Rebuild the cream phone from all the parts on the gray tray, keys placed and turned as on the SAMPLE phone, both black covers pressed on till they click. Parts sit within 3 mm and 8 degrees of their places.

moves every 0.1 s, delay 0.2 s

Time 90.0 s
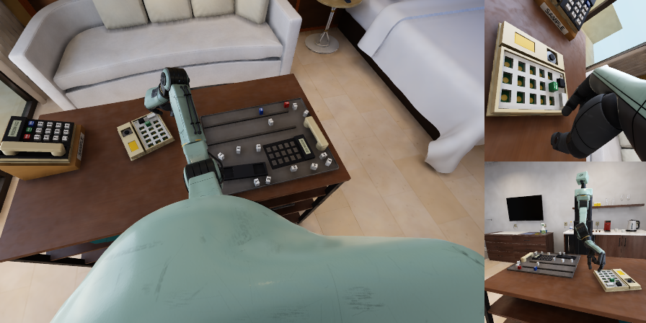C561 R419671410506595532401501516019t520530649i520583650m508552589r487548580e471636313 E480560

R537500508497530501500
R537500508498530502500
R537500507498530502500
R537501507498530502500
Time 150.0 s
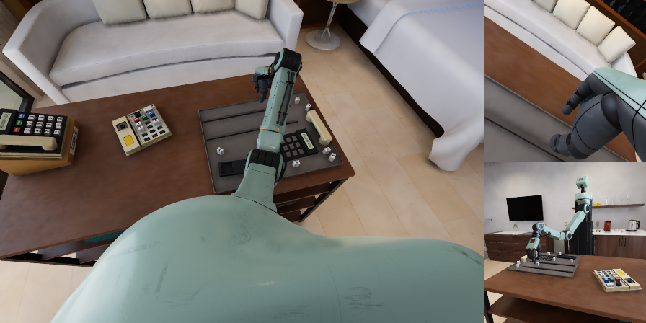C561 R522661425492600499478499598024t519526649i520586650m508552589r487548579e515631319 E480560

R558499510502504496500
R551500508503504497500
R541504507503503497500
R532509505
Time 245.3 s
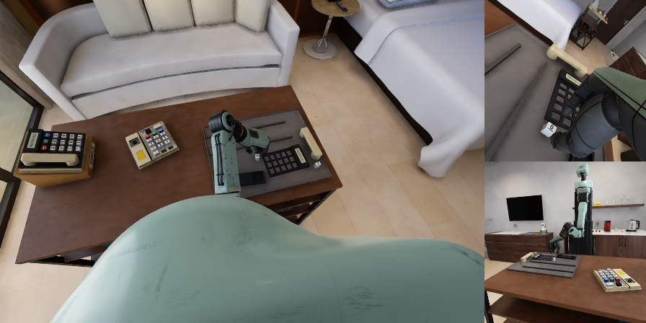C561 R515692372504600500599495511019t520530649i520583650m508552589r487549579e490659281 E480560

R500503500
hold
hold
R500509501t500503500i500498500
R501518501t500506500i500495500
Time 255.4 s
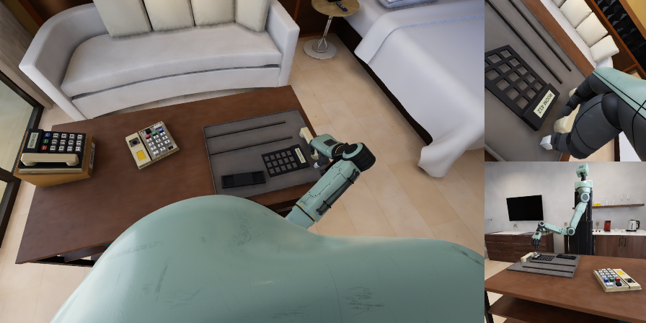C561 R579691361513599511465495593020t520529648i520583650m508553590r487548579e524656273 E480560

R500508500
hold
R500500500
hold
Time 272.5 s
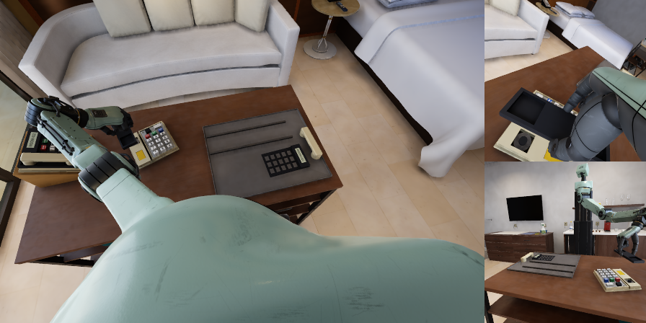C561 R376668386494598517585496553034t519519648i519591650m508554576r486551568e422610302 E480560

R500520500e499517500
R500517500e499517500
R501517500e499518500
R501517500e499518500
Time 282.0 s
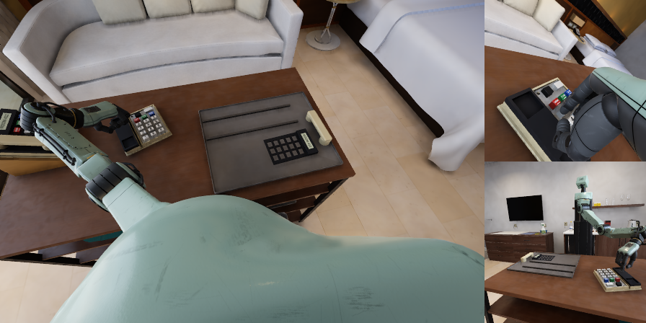C561 R376664385510599513560483578030t524534640i524598654m505569632r487548580e424616298 E480560

Rt499487498m503518500
Rt499495499
hold
hold
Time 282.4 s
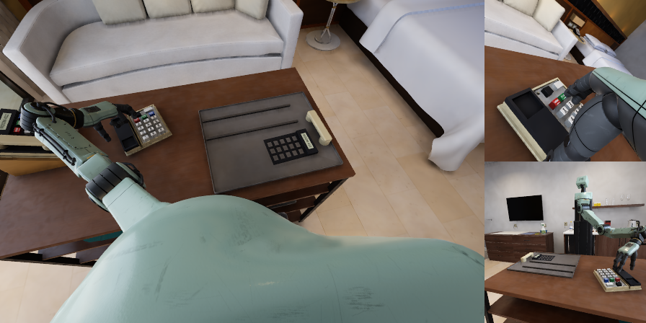C561 R376664385510599513560483578115t520490648i531625649m508624650r487548580e424616298 E480560

R504492501t500505501i500498501m500498500
R509485504t500509501i500495501m500495500
R523488509500502501500t500511501i500492501m500491500
R538495514500503501500t500511500i500491500m500490500
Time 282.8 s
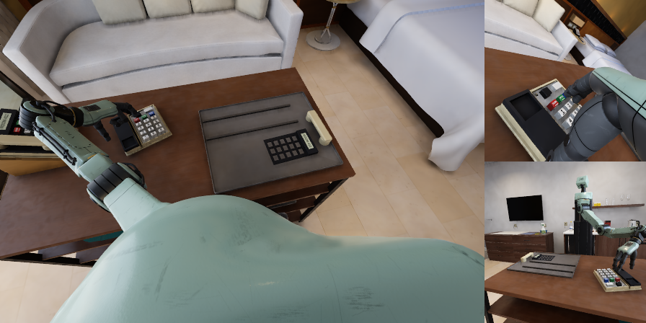C561 R378662386510599513560483579115t519490648i531624650m508624650r487548580e424617298 E480560

R550499517500504501500t500511500i500490500m500489500
R556500518500505501500t500510500i500490500m500489500
R559501517500505502500t500510500i500490500m500489500
R560500516500505502500t500511500i500490500m500489500
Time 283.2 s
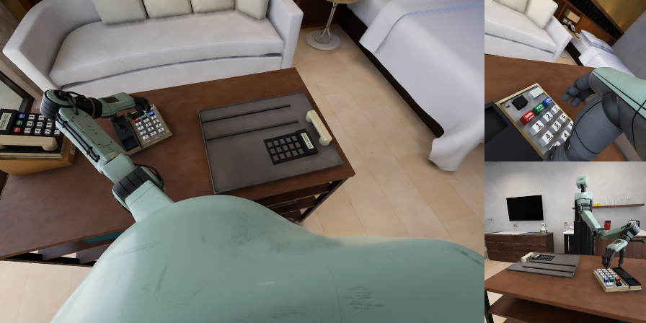C561 R395659392509599513564484575088t519505649i531611650m508611650r487548580e433625300 E480560

R560500515500506501500t500509500i500490500m500489500
R560500514500506501500t500502500i500490500m500495500
R560500512500506501500t500502500i500496500m500495500
R561500510500506501500t500497500m501500500
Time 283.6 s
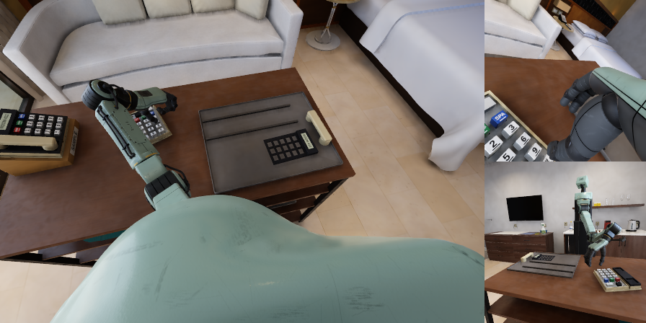C561 R422659398506599512570487570062t519517649i531598650m508597650r487548580e448635302 E480560

R561500509500505501500t500503500i500499500m500497500r500500499
R561500508500505501500t500500499m500499500r500501500
R561500507500506502500t500501500r500501500
R562500506500506502500t500506499i500496499m500497499r500500499
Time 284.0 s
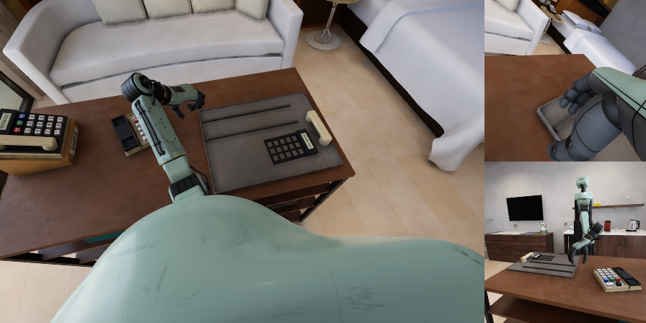C561 R449659402504599512576489564059t519516649i531595650m508595650r487548579e461641303 E480560

R561500504500506501500t500502500i500499499m500499500r500499500
R561500502501506501500
R561499501501506501500i500502500r500500501
R562500500500506502500m500501500
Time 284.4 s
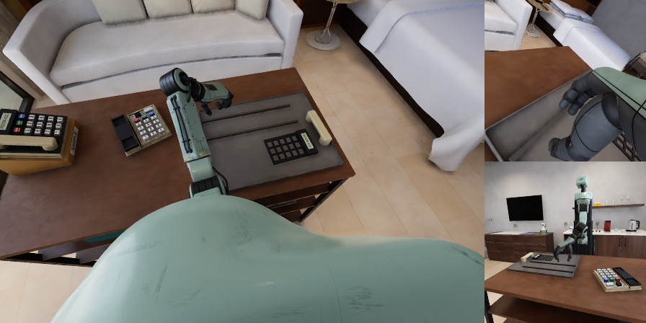C561 R477659404502599511582492557054t519520648i531592650m508593649r487548579e474645304 E480560

R562500499500506502500
R562499498501506501500
R561500496501506501500
R561500495501506501500
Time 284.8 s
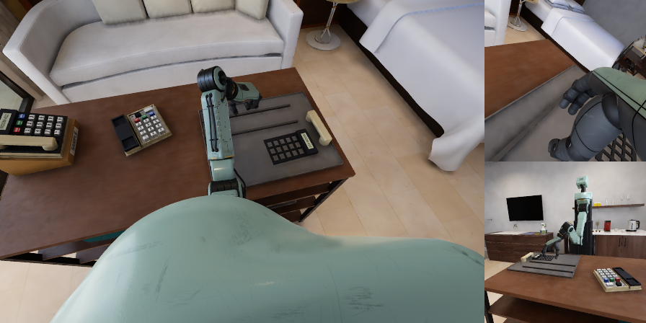C561 R505659403500599512587494550056t519519648i531594650m508594650r487548580e486647303 E480560

R561499494501506501500
R561500492501506502500
R561500491501506502500
R561500490501506501500
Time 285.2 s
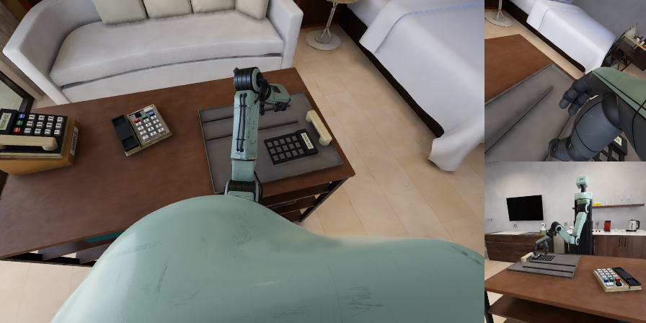C561 R532659401498599513591496542056t519519648i531594650m508594650r487548580e498647303 E480560

R560499489501506501500
R558499488501505501500
R554499488501505501500
R548501488501505501500
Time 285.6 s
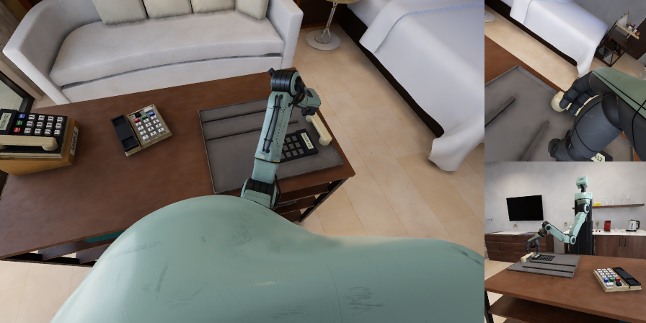C561 R559659396496599515594499533056t519519648i531594650m508594650r487548580e510646302 E480560

R539504489501504500500
R529507491501503500500
R517510495
R506513498
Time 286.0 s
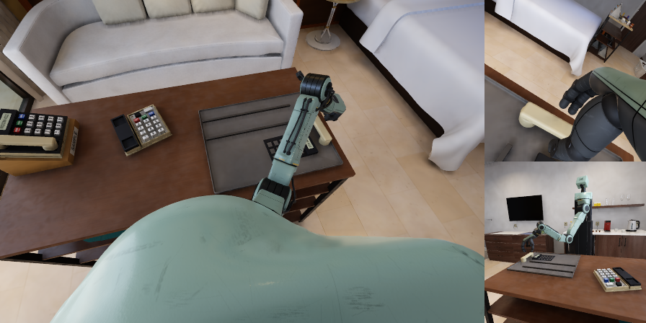C561 R579660390495599516596500527056t519519648i531594650m508594650r487548580e519645301 E480560

R501509500
hold
hold
R499510501t500501500i500499500m500498500
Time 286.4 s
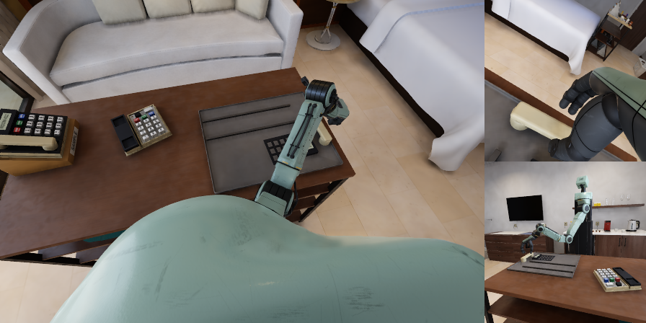C561 R582664390495599517596500527056t519519648i531594650m508594650r487548580e521646299 E480560

R499520502500501500500t500505500i500495500m500495500
R499520502t500508500i500492500m500492500
R499513502t500511500i500490500m500490500
R500506501t500510500i500489500m500489500
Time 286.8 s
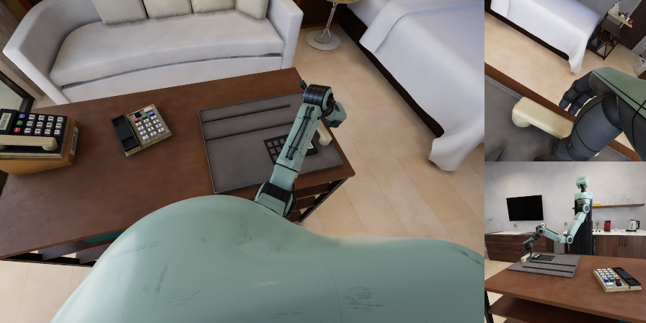C561 R582670390495599516597500526050t519522648i531591650m508591650r487548580e520646298 E480560

Rt500503500i500499500m500498500r500500499
Rt501508498i499497499m500497498r500500497
Rt502516496i499494498m500494497r500500496
Rt501517495i499492498m500492497
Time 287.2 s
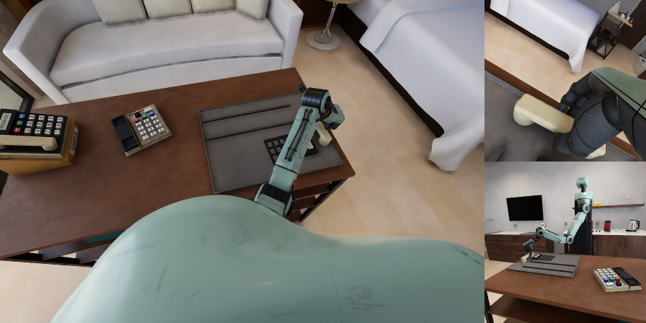C561 R582672391496599517597500526035t519529649i531583650m508583650r487549579e519647297 E480560

Rt501517495i499490498m500490497r500500497
Rt501516496r500500497
Rr500500497
R500497500t501517496r500500497
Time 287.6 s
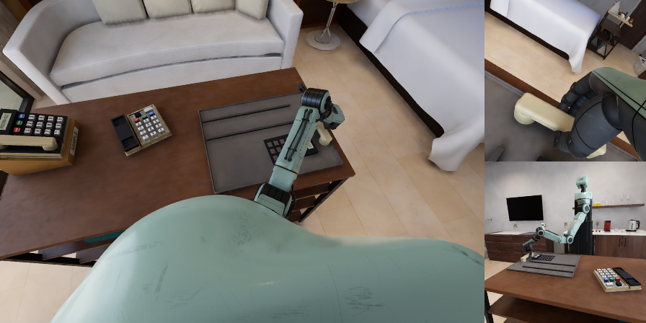C561 R582673391496599517597500526031t520532648i531582649m508582649r487549575e519647297 E480560

R500494500r500501497
R500486500
R498477500r500501497
R492468502
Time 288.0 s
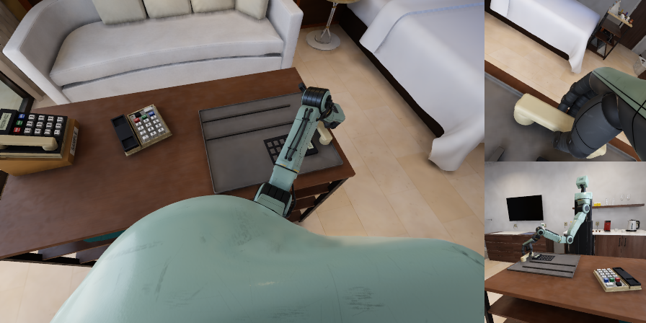C561 R582671391496599517597500526031t520532648i531581649m509582649r487549571e519647297 E480560

R481465505500499500500
R461474510500498500500r500501498
R443485515499497500500
R434494515499497500500
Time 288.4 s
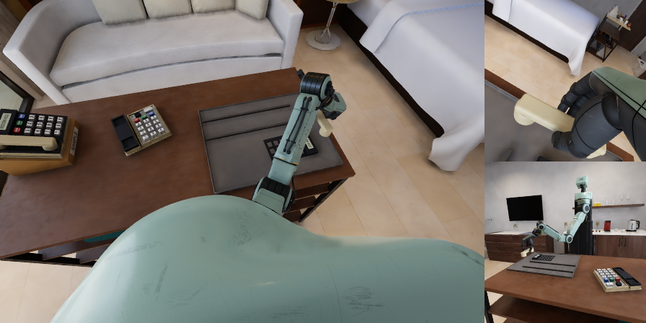C561 R575657392496598517596499527031t519532648i531581649m509582649r487550569e519644301 E480560

R431498515500497500500
R430501513500497501500
R430500511500497501500
R430500509500497501500
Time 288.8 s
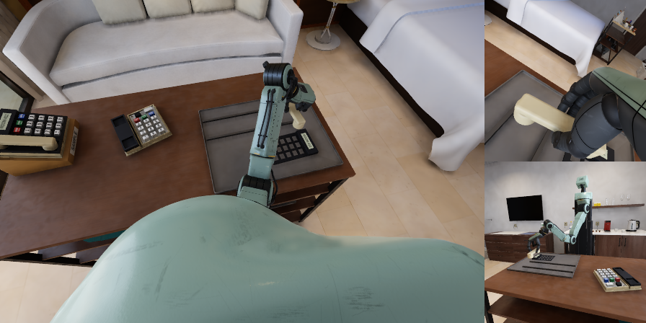C561 R547655399496598517595499531031t519532648i531581649m509582649r487551567e508645304 E480560

R430500507499497501500
R430500505499496500500
R431499504500496500500
R430499503500497501500
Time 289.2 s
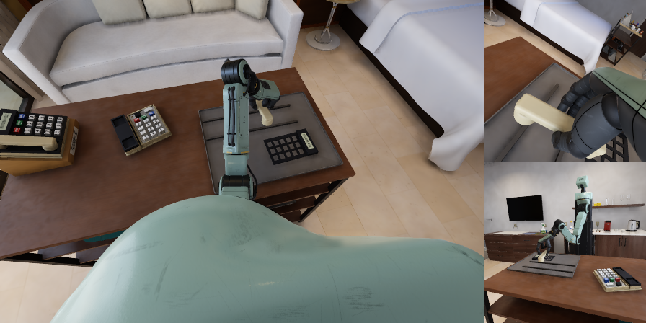C561 R515655404495599516594499535031t519532648i531581649m509582649r487551567e494645306 E480560

R430500501500497501500
R431500499500497501500
R431500498499497501500
R430499496500496501500
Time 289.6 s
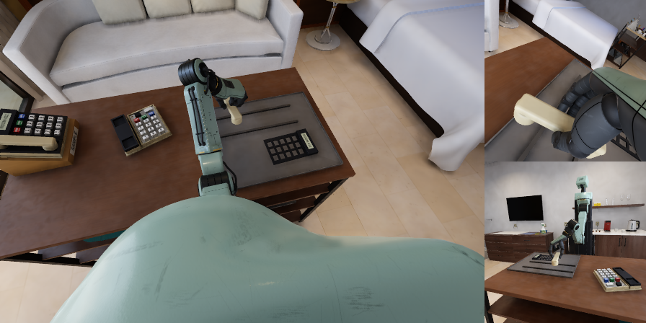C561 R484656405494598516592499539031t519532648i531581649m509582649r487551567e480643307 E480560

R430499494500496501500
R431499493500497500500
R431499491500497500500
R431499489500497501500
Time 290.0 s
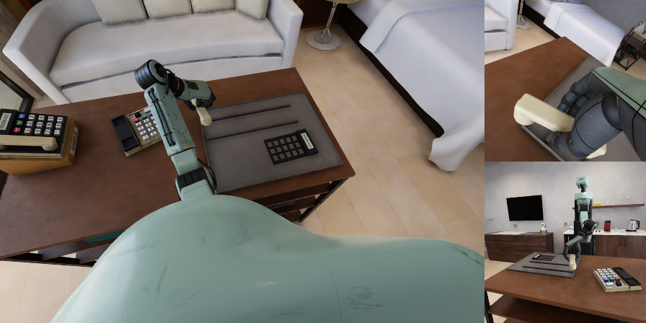C561 R452655403493598516590499544031t519532648i531581649m509582649r487551567e465639308 E480560

R431499488500497501500
R432499486500497501500
R433499484500497501500
R434499482500497501500
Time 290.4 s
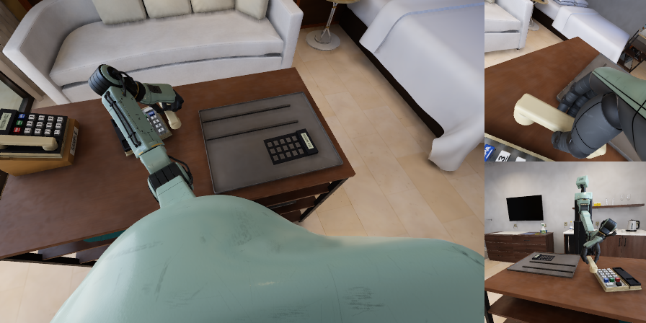C561 R421656399493599515588499547031t519532648i531581649m509582649r487551567e450632307 E480560

R437499482500497501500
R444499482500497501500
R452500483500497501500
R462505486
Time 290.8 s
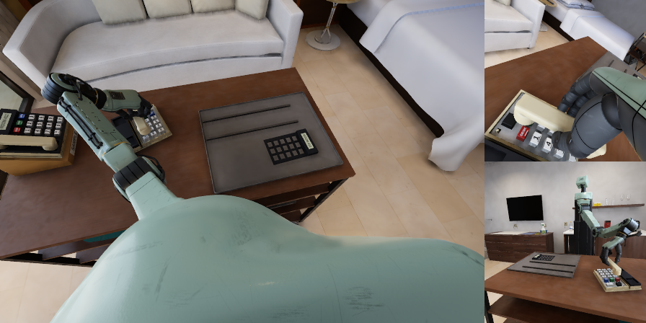C561 R392656392492598515586499551031t519532648i531581649m509582649r487551567e434621305 E480560

R472510490
R484513495499499501500
R494513498
R500508500
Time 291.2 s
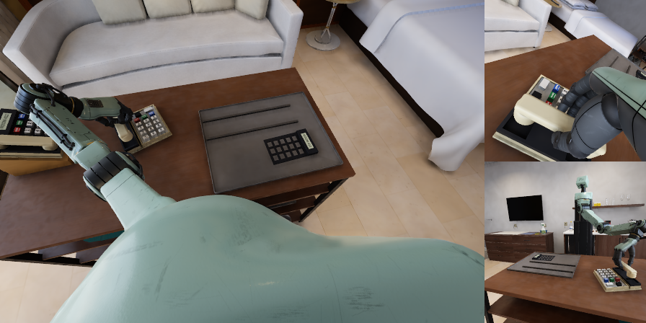C561 R377659386491598515585499553031t519532648i531581649m509581649r487551567e424612303 E480560

hold
R500499500
hold
R500500500501500500500
R501504500502499501500
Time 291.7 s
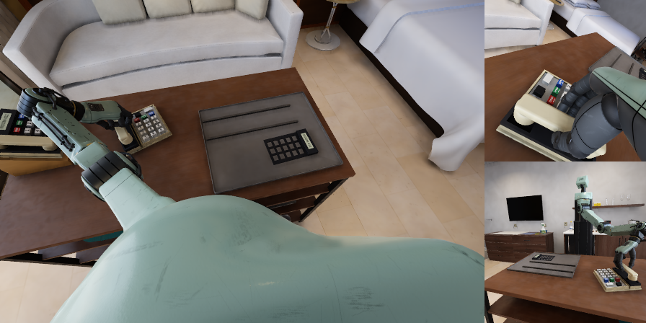C561 R376662386491599514585500553031t519532648i531581649m509581649r487551567e423611303 E480560

R501508499503499501500m499492498r500501500
R502509498
R500507499
R500505500
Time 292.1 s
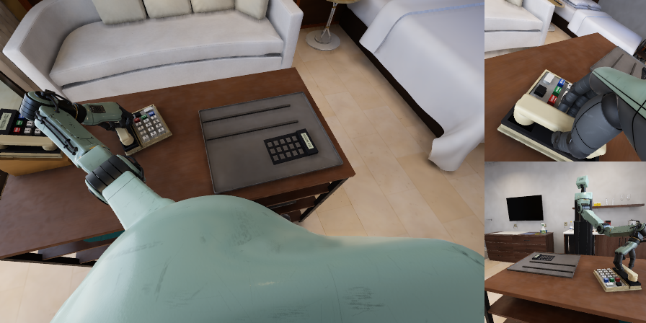C561 R376664386490598517584500554031t519532648i531581649m508582649r487551567e424614301 E480560

R500503500
R501502500
hold
hold
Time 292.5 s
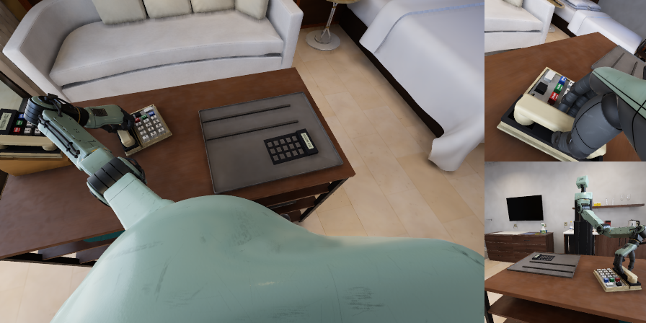C561 R376667386490598517584499554031t519532648i531581649m508582650r487552567e425615301 E480560

hold
R500501500t501509498i500496499m500496499
Rt499500500i500499500m500499500
R500501500500500501500t500499500i500501500m500501500
R500501500501500501500
Rt500499500i500501500m500501500
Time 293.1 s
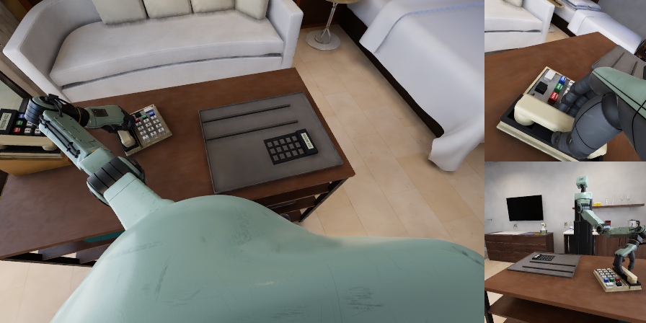C561 R376667386490598517584499554032t519531648i531582650m508582650r487552567e425615301 E480560

R500499500500500500500i500502500m500501500
R500498500499500500500t500495500i500506500m500506500r500500501
R500498500t500495500r500498506
R500496500i500503500m500504500r500497508
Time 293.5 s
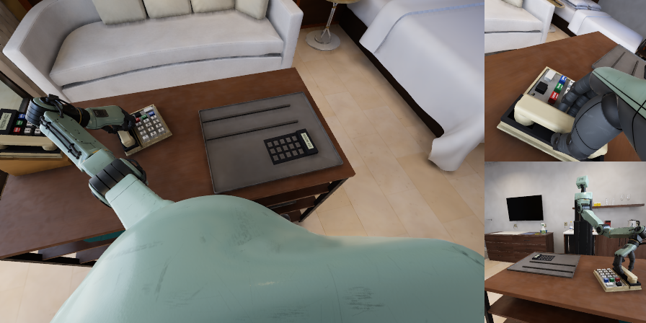C561 R376667386489598518584500554036t519529648i531583650m508584650r487552567e425616301 E480560

R500493500r500497508
R500488500r500499506
R500484500r500500504
R500481500r500500503
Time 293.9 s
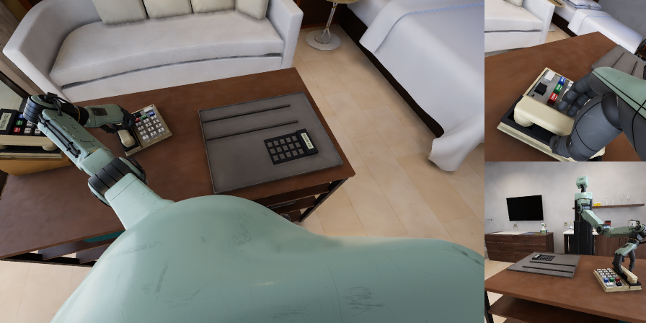C561 R376665386489598517584500554045t519524648i531588650m508589650r487549575e425615301 E480560

R500480500
R500482500
R500486500
hold
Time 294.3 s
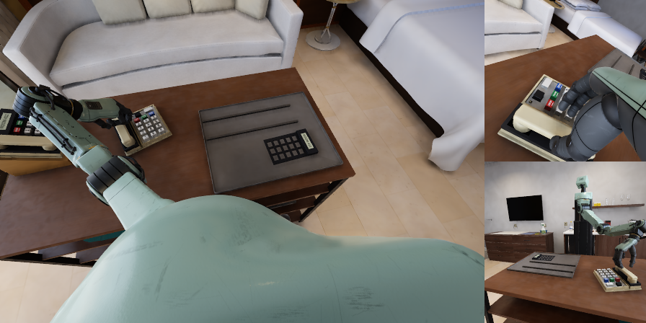C561 R376657386489598517584500554045t519524648i531588650m508589650r487548579e424614301 E480560

R500498500
hold
hold
Ri500501500
Rt500496501i499506502m500495498
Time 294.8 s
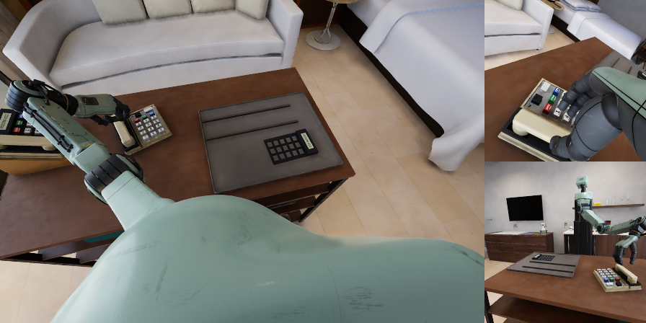C561 R376653386489598517584500554045t519524648i531588650m508589650r487548580e424613302 E480560

Rt500485503i496518503m499480485
Rt500474501i493524501m499466462
Rt501470498i492527497m500472451
Rt501477497i493519496m501486459
Rm501497478
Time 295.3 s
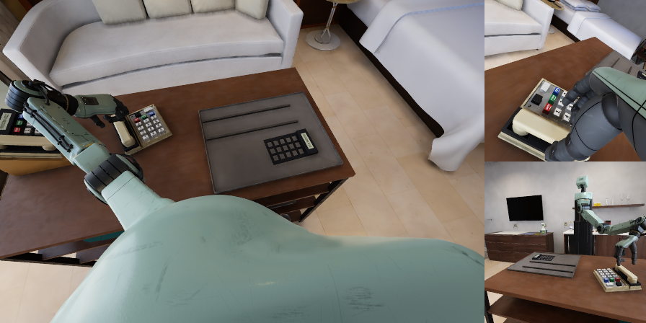C561 R376653386489598517584500554061t519505651i525610652m506560622r487548580e424613302 E480560

Rm500499491
Rm500500497
R501499501t500501500i500494501
R504495505498499502500t500505501i500490501
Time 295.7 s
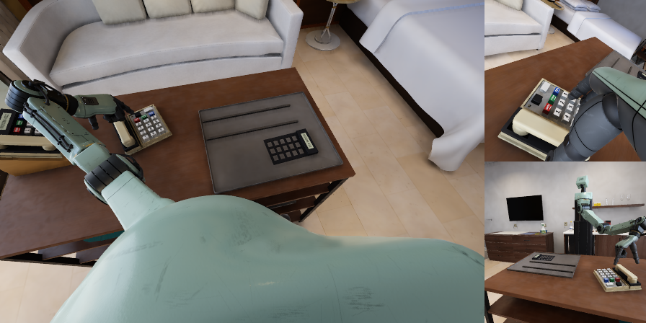C561 R376653386489598517584500554083t520487647i520625648m508552590r487548580e424613302 E480560

R509491512496498506500t500508501i500489501
R519494524493497510500t499510501i499490500
R529498535492496512500t499511500i499490500
R537499542494495508500t500511500i500489500
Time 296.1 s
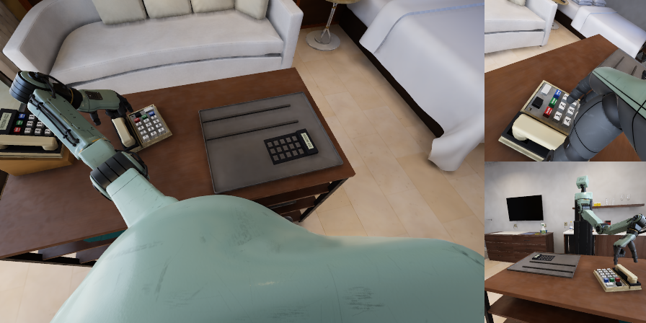C561 R379651389483598513583507555071t520493649i520613650m508553590r487548580e426613304 E480560

R542500543498496503500t500511500i500489500
R545499542500497501500t500510500i500494500
R547499540500497500500t500511500i500495500
R551499537t500501500
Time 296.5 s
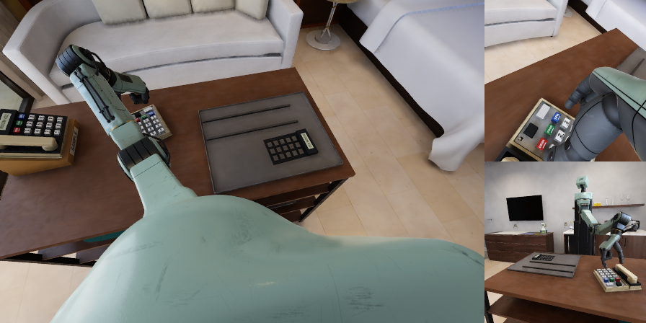C561 R395651407473596504578519560050t519507649i519600650m508553590r487548580e438614315 E480560

R553500533501499500500t501506500i501490500m500500498r500500498
R555500530501498499500t500501500i500498500m501500500r500501500
R556500527t500504500m500500501r500500501
R557500523t499503500m500500501r500500501
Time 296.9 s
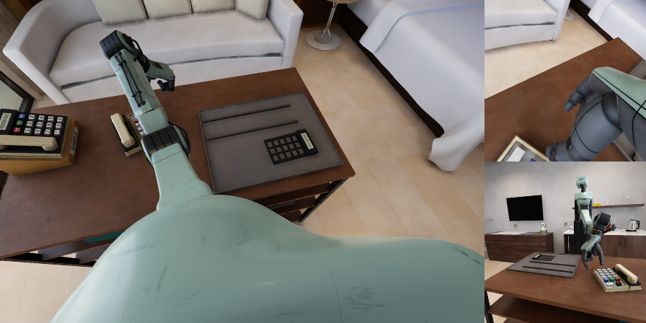C561 R418651422473596503576519562040t520514649i520593650m508553589r487548579e450613324 E480560

R559500519
R560500515t500501500
R561499512
R562500508500501499500
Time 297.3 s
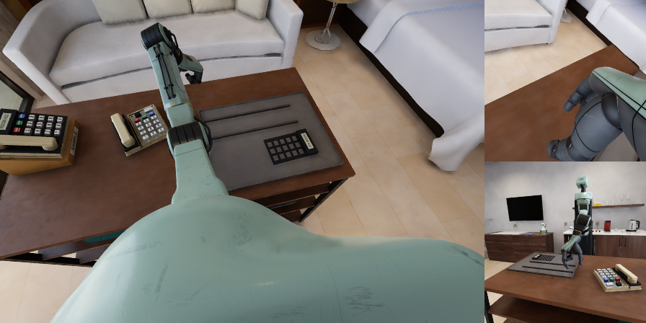C561 R445651432473596503576519563037t519518649i520595650m508553590r487548580e464614329 E480560

R562500505500502499500
R562500501500503499500
R562500496
R561500492500502500500
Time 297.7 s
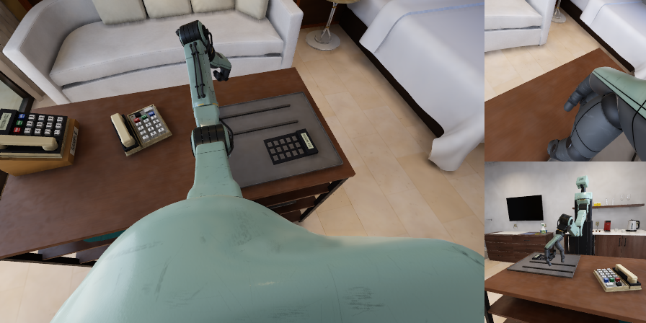C561 R473651435474596504577518561037t519517649i520595650m508553590r487548580e478618330 E480560

R561500489500504500500
R560500485500504499500
R559500482499504499500
R558500478499505499500
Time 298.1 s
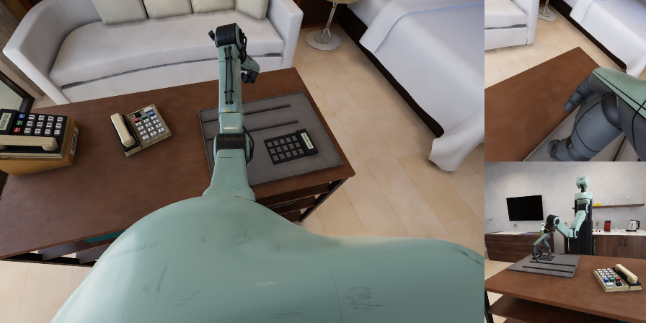C561 R500651430474596505580518558037t519517649i520595650m508553590r487548580e491624328 E480560

R556500474500505500500
R554500470500505500500
R552500467499506499500
R550500463499506499500
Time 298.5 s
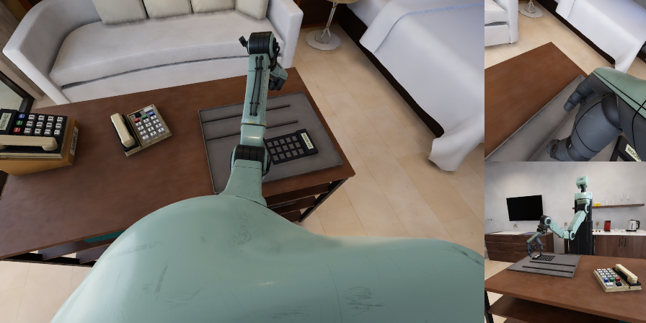C561 R526651419475597507584518552037t519517649i520595650m508553590r487548580e503630322 E480560

R547500460499506499500
R544500457499507500500
R541501454499508500500
R538506451499508499500
